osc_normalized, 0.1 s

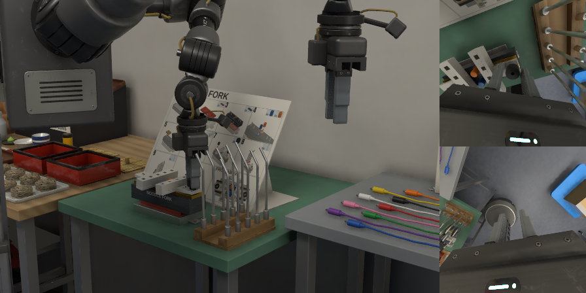R 440 -401 350, -1 0 -100, -17 -99 0, 28. L 358 111 103, 0 0 -100, -5 -100 0, 34. Base. Camera -57 -1295 549, 31 92 -24, 95 -32 0

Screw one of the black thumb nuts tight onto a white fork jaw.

[0.000, 0.000, 0.000, 0.000, 0.000, 0.000, 0.49, -0.002, 0.000, 0.000, 0.007, 0.000, 0.365, 0.38, 0.000, 0.000, 0.000]
